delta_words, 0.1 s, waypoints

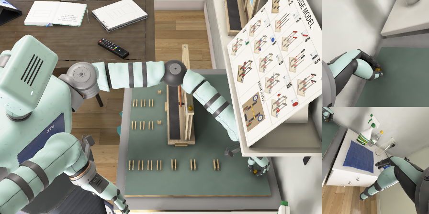R -130 824 389, 0 100 0, 85 0 -53, 81, tips 13 -10 103, 18 89 104, 3 90 105. L 340 1076 624, 0 100 0, -87 0 50, 8, tips 13 -28 104, 18 -49 106, 3 -49 106. Base. Camera 1106, 0 76 65, 100 0 0

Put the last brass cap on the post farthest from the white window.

R right 0 tipaway 0 L left 7 up 24 away 6 tipaway 0 close 8t501490497i500506498m501503499 B500500500
